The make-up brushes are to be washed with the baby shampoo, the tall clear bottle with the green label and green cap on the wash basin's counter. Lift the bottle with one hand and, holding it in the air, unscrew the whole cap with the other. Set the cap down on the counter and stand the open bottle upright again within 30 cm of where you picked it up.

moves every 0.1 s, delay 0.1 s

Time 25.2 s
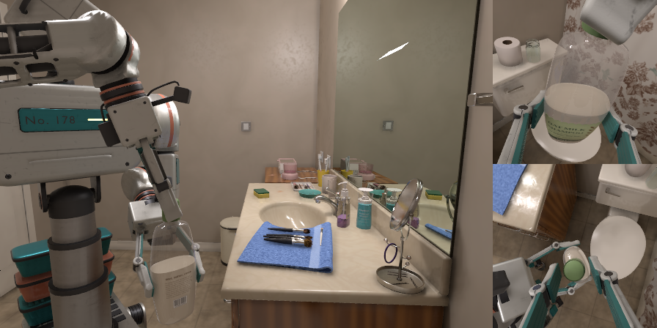C509 R467537370531594513541500409045e370490335 L468572370545550426415500448079e428594482

R498500500510500478500
R498500499510500478500
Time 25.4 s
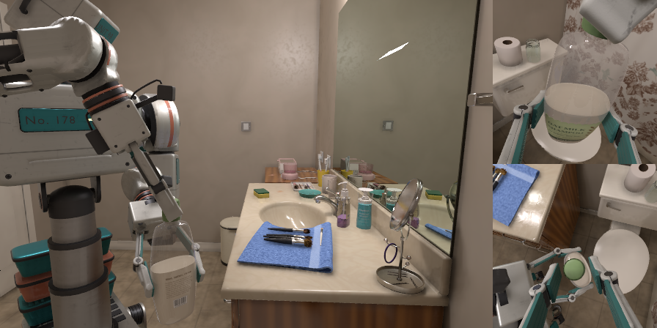C509 R467537370542589518541500409045e364496330 L468572370545550426415500448079e428594482

R498499499509500480500
R498499499508500483500
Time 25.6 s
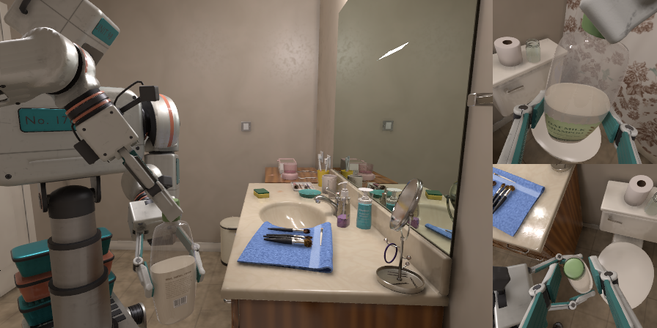C509 R467537370552582523540500409045e358504326 L468572370545550426415500448079e428594482

R499499500506500487500
R499500500505500491500
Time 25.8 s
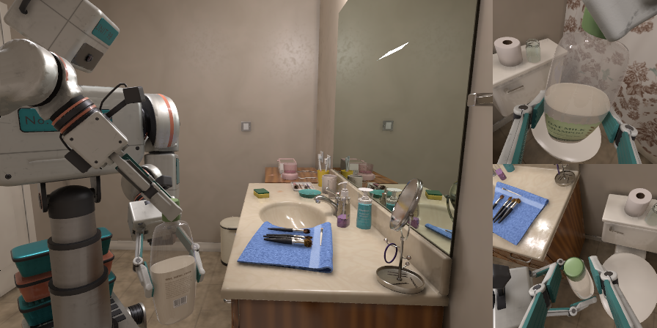C509 R466537370560576526540500409045e353510324 L468572370545550426415500448079e428594482

R499500500503500494500
hold
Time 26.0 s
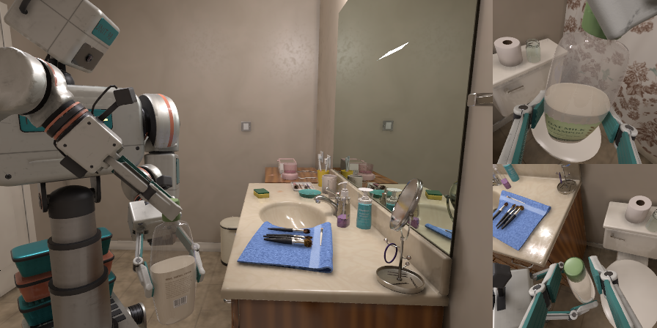C509 R466537370564572528540500408045e350514323 L468572370545550426415500448079e428594482

hold
R500500501500499500479
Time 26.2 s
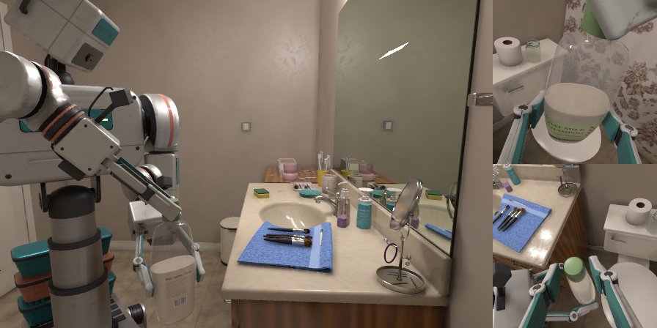C509 R466537369565571528540500408045e348515322 L468572370545550426415500448079e428594482

hold
hold
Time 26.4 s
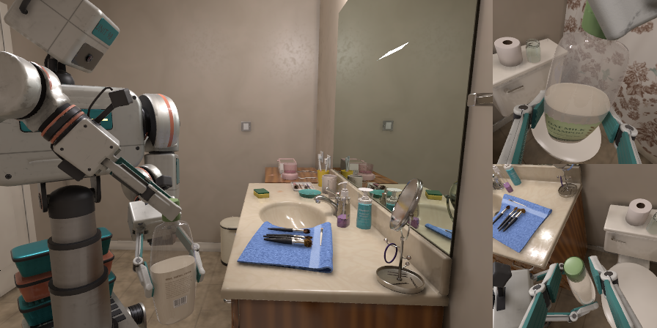C509 R466537370565571529541500409045e348516322 L468572370545550426415500448079e428594482

R500500500500500500500
hold
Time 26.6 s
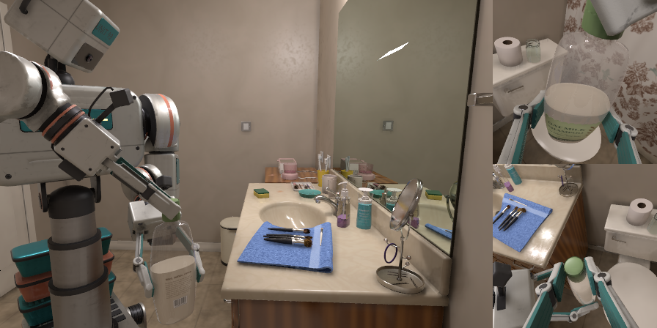C509 R466537370564571529541500409030e348515322 L468572370545550426415500448079e428594482

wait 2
R500500500500500500494
hold
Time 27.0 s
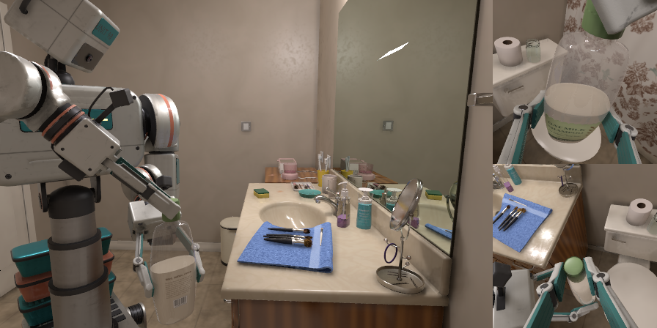C509 R466537370565571529541500409029e348516322 L468572370545550426415500448079e428594482

hold
R500494500
R500488500
R500479500
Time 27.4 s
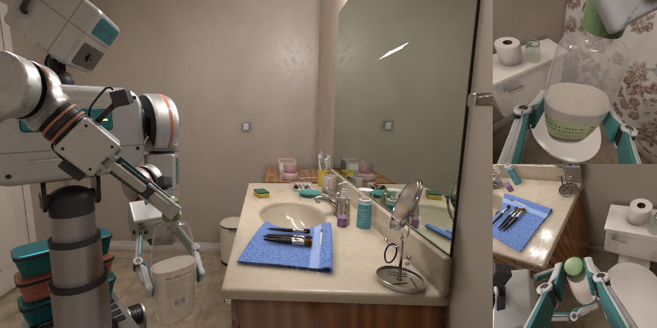C509 R466536369565571529541500409029e348515322 L468572370545550426415500448079e428594482

R500474501
R500474500
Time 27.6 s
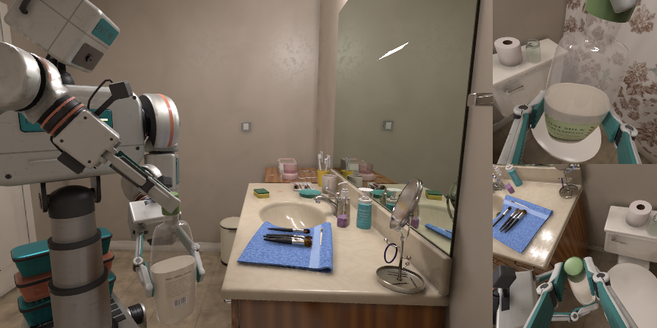C509 R466533370565571529541500409029e349514322 L468572370545550426415500448079e428594482

R500479500 L501499501
R500487500 L506499506500498500500
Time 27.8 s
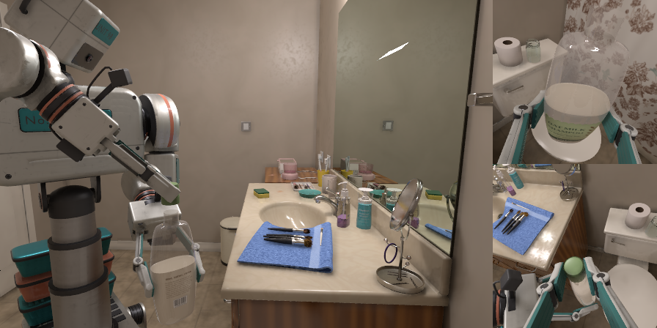C509 R466529370565571529541500409029e350511322 L468572370545550426415500448079e428594482

L513498512500496500500
L523498522500492500500
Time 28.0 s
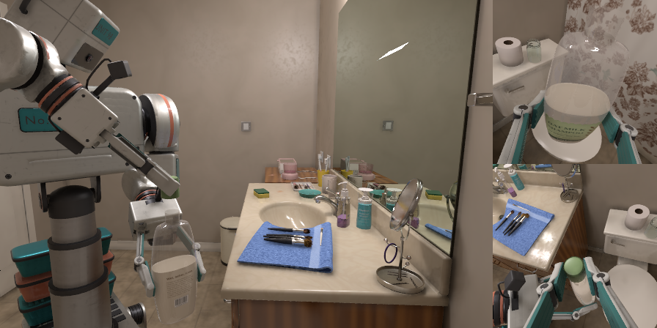C509 R466527369565571529541500409029e350509322 L469572371546550427415500447079e429594482

R500499501 L532497530500490500500
R502504506 L542496538500487500500
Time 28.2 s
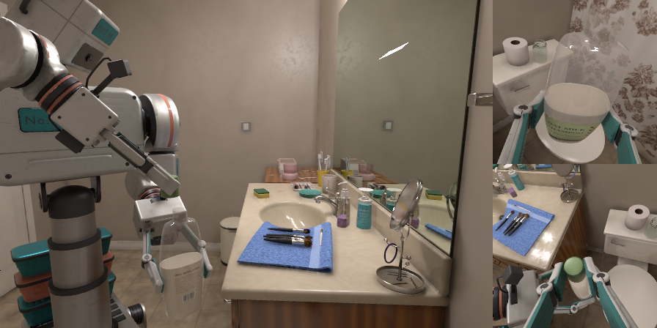C509 R466526370565571529541500409029e350509322 L472571374549550428417500444079e429594483

R506509512 L549496544500485500500
R511519522 L553495548500483500500
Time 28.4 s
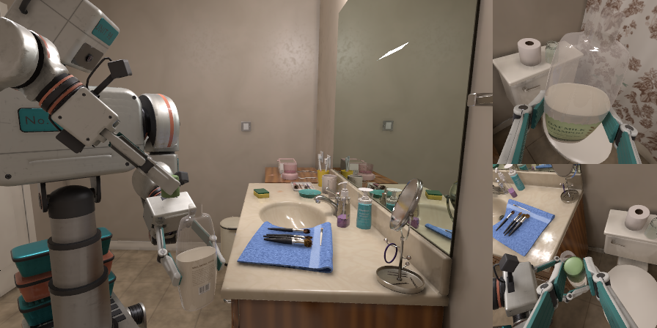C509 R467527370565571529541500409029e350509323 L479571380553550432421500438079e430594485

R516526531e521517510 L555496551500482500500
R521535540500501500500 L555495551500482499500
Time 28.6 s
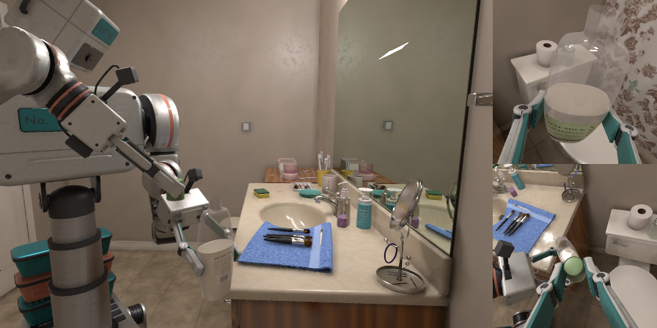C509 R468530374564571529541500409029e352510323 L487570388559550437427499431079e431595488

R524539546 L556495551500482499500
R526542550 L556495551500482499500
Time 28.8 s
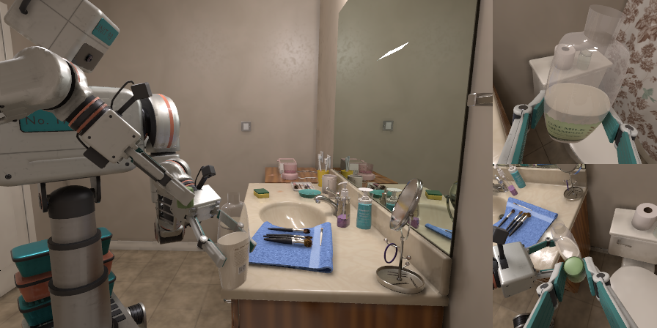C509 R472535380564571529541500409029e356513325 L496570396565550443434500425079e432595490

R527543552 L555495551500482500500
R526544553 L555495552500482500500
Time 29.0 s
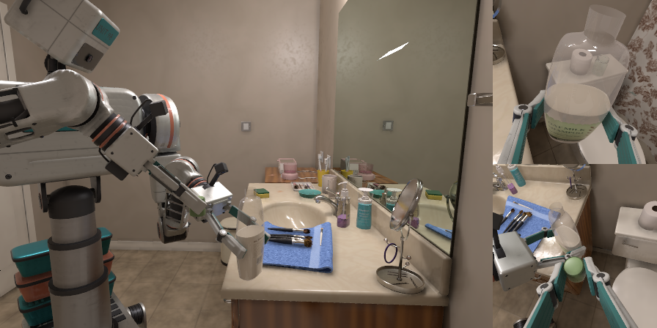C509 R476542388564571528540500408029e361517328 L505569404570550449441500419079e434595492

R526544553 L555495551500482500500
R526545553 L555495551501482500500
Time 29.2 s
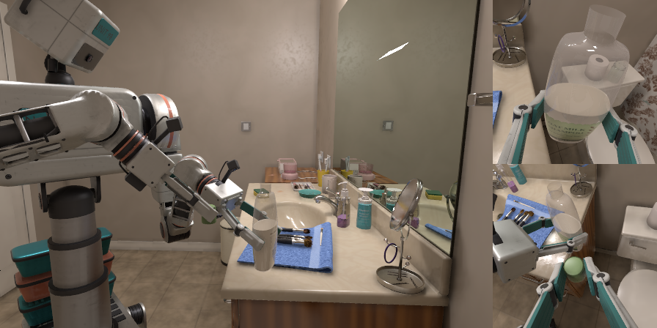C509 R480549396564571528540500408029e367520332 L514568412575550456450499414079e437595494

R527544552500501499500 L554495551501482499500
R527544552 L554495551500482499500
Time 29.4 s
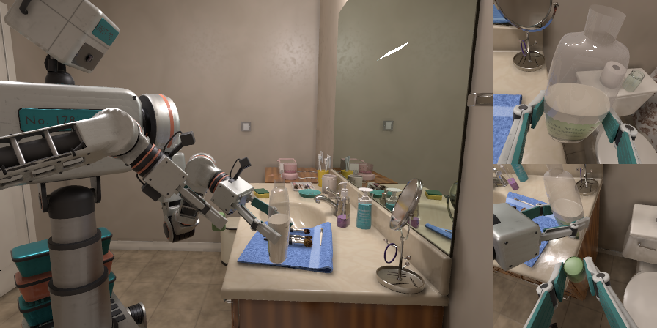C509 R484556405564571528540500408029e373524337 L522568420578550464458500409079e440595495

R526544551 L554495552500483499500
R525545549 L555495552500483500500
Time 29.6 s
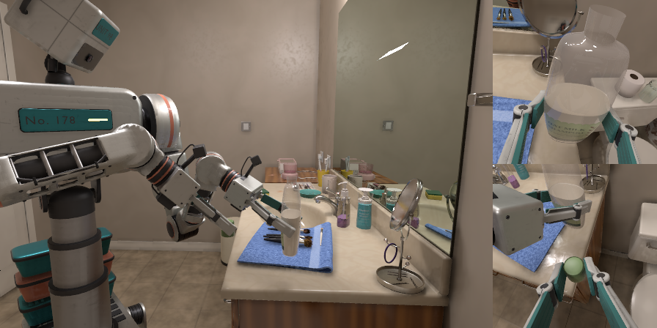C509 R489563413565571528540500408029e378528343 L531567428582550471467500406079e443594495

R523547546 L555495552500483500500
R520550539 L554495551500482500500
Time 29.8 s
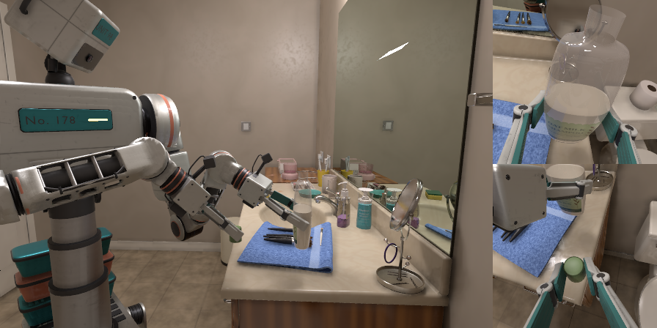C509 R493570421565571528540500408029e383532349 L540567437584550479476500403079e446594496

R516552532 L553495551500482500500
R511554523 L553494551500482500500
